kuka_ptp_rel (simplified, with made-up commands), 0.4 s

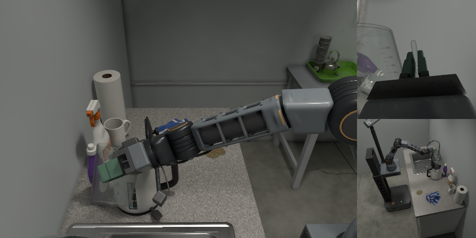R joints 15 27 93 109 30 111, 701 -78 310, 92 24 -29, 7 66 75, 10. Torso joints 584. Camera 546 368 784, -1 -81 -59, -100 1 0

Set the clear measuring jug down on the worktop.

PTP_REL {A1 0.93, A2 -3.70, A3 11.58, A4 -10.81, A5 10.63, A6 -17.98}
GRIP(0.0)
